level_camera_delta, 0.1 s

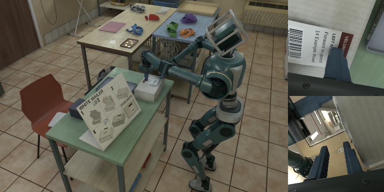R 129 996 1563, -49 4 -87, 20 98 -7, 27. L 19 1016 1543, -1 100 0, -93 -1 37, 0. Base. Camera 1964, 0 61 79, 100 0 0

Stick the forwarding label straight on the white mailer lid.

R519471518500500500533 L500505500500500500500 B500500500
